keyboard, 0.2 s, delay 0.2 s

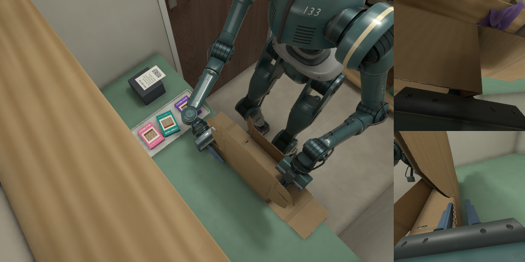R -2 1012 378, 62 26 -74, -77 1 -64, 27. L 180 1024 248, -50 76 -42, 64 -1 -77, 2. Base. Camera 1060, -9 90 44, 99 10 0

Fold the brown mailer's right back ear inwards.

R> a2 f1 w25 i7 j10 z37 L> x2
